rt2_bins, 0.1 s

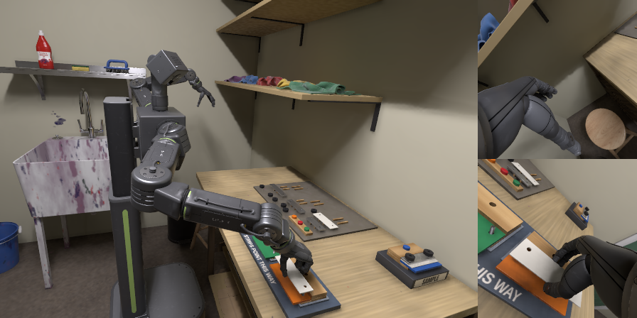R 305 -652 64, 1 0 -100, 100 -9 1, 35, tips 12 14 104, 20 62 105, 5 62 105, -8 36 47, -18 35 43. L 378 448 373, 0 0 -100, -100 0 0, 81, tips 13 10 103, 18 -89 104, 3 -90 105, -11 -90 102, -24 -88 86. Base. Camera -81 -1096 559, 39 86 -31, 92 -40 6

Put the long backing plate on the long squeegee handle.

0 128 128 128 128 128 128 192 128 128 128 128 128 128 128 128 128 128 128 128 128 128 128 128 128 128 128 128 128 0 128 128 128 128 128 128 128 128 128 128 128 128 128 128 128 128 128 128
